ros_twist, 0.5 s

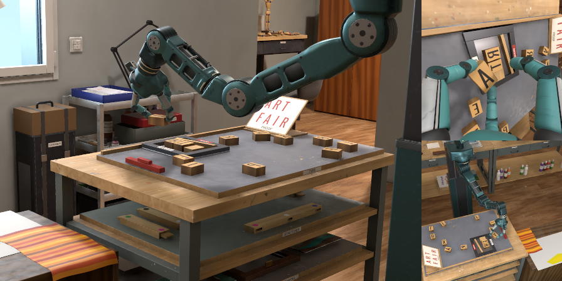R 683 61 1000, 19 -56 -80, -69 -66 30, 59, tips 0 -35 153, 37 21 152, -31 18 153. Base. Camera -729 1382 1347, 66 -72 -22, -73 -68 3

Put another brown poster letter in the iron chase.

twist: {linear: {x: 0.038, y: -0.040, z: 0.025}, angular: {x: 0.00, y: -0.01, z: 0.68}}
gripper: {position: 0.044}
thumb: {thumb_x: 0.000, thumb_y: 0.000, thumb_z: 0.000}
index: {index_x: 0.000, index_y: 0.000, index_z: 0.000}
middle: {middle_x: 0.000, middle_y: 0.000, middle_z: 0.000}
cmd_vel: {linear: {x: 0.000, y: 0.000}, angular: {z: 0.000}}
